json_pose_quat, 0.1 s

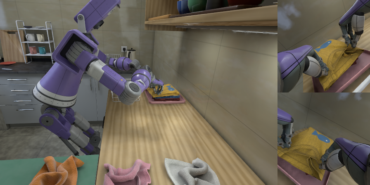R 560 6 80, 9 21 -97, 99 8 11, 0, tips 15 39 125, 21 53 126, 4 51 126, -13 47 122. L 556 143 73, 17 -20 -96, -93 29 -23, 0, tips 14 -42 125, 21 -50 126, 3 -49 126, -13 -47 122. Base. Camera 170 -1037 528, 22 90 -38, 97 -22 4
{"right": {"position": [0.560, 0.006, 0.080], "rotation": [0.036, -0.670, -0.733, -0.107], "gripper": 0.000, "thumb": [0.015, 0.039, 0.125], "index": [0.021, 0.053, 0.126], "middle": [0.004, 0.051, 0.126], "ring": [-0.013, 0.047, 0.122]}, "left": {"position": [0.556, 0.143, 0.073], "rotation": [0.012, -0.579, 0.804, -0.132], "gripper": 0.000, "thumb": [0.014, -0.042, 0.125], "index": [0.021, -0.050, 0.126], "middle": [0.003, -0.049, 0.126], "ring": [-0.013, -0.047, 0.122]}, "base": [0.000, 0.000, 0.000]}

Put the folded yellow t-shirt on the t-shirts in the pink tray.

{"right": {"position": [0.554, 0.006, 0.079], "rotation": [0.035, -0.670, -0.734, -0.108], "thumb": [0.016, 0.052, 0.121], "index": [0.021, 0.045, 0.123], "middle": [0.005, 0.048, 0.124]}, "left": {"position": [0.552, 0.143, 0.073], "rotation": [0.000, -0.581, 0.806, -0.114], "thumb": [0.016, -0.053, 0.122], "index": [0.020, -0.043, 0.123], "middle": [0.004, -0.047, 0.125], "ring": [-0.013, -0.048, 0.122]}}
